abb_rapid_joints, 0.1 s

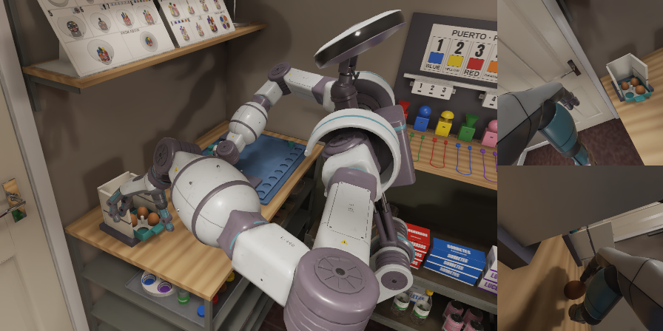R joints 108 48 -122 116 -17 -36 63, 708 -97 44, 66 -6 -75, 36 90 25, 36, tips 22 19 153, 21 97 154, 9 54 91. L joints 82 94 -53 133 70 -64 45, 547 417 304, 1 0 -100, -100 -1 -1, 119, tips 22 14 152, 30 -130 154, 6 -130 154. Torso joints 475. Base. Camera 94 1073 931, 23 -83 -51, -95 -29 5
T_ROB_R: MoveAbsJ [108.0,48.3,-122.2,115.6,-17.2,-35.9,62.7], vmax, fine, tool0;
T_ROB_R: g_MoveTo 35.7;
T_ROB_R: Set_thumb [21.8,19.3,153.1];
T_ROB_R: Set_index [21.4,96.7,154.3];
T_ROB_R: Set_middle [9.0,54.3,91.0];
T_ROB_L: MoveAbsJ [81.7,94.4,-52.8,133.1,69.6,-64.4,45.3], vmax, fine, tool0;
T_ROB_L: g_MoveTo 119.0;
T_ROB_L: Set_thumb [21.5,13.6,151.9];
T_ROB_L: Set_index [29.9,-129.6,153.6];
T_ROB_L: Set_middle [5.8,-130.2,154.5];
Set_torso [475.5];
Set_base [0.0,0.0,0.0];

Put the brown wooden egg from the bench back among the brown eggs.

T_ROB_R: g_MoveTo 37.2;
T_ROB_R: Set_thumb [22.0,18.4,153.1];
T_ROB_R: Set_index [21.3,97.2,154.3];
T_ROB_R: Set_middle [9.0,54.5,92.5];
